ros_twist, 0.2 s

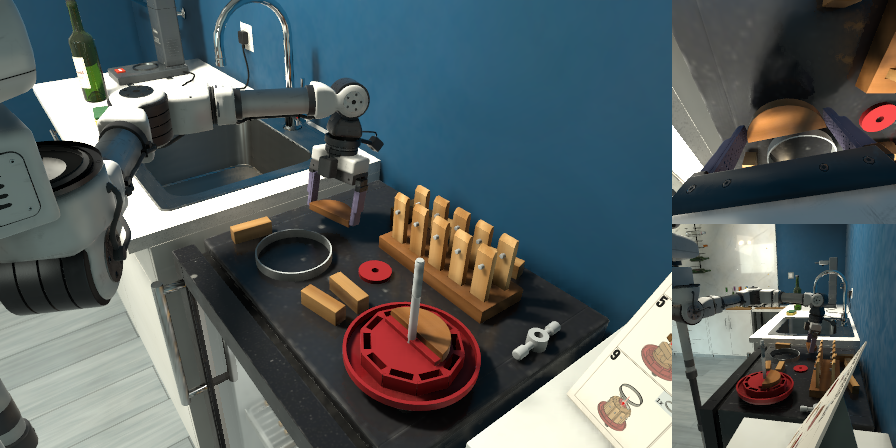R 749 145 47, -20 -2 -98, 11 -99 0, 104. Base. Camera 175 -510 568, 56 63 -54, 75 -67 0

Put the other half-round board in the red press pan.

twist: {linear: {x: -0.161, y: -0.176, z: 0.070}, angular: {x: 0.01, y: 0.00, z: 1.37}}
gripper: {position: 0.094}
cmd_vel: {linear: {x: 0.000, y: 0.000}, angular: {z: 0.00}}
